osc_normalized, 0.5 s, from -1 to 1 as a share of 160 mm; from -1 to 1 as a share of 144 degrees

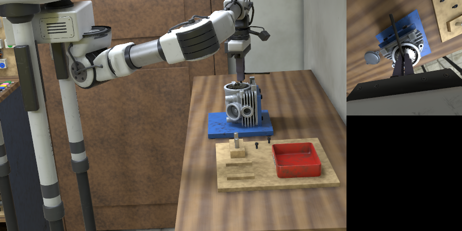R 661 190 168, 0 0 -100, -25 -97 0, 4. Base. Camera 628 -1573 657, -10 94 -32, 99 8 -8

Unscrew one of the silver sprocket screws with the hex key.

[0.002, 0.002, 0.001, 0.002, 0.003, 0.435, 1.00, 0.000, 0.000, 0.000]
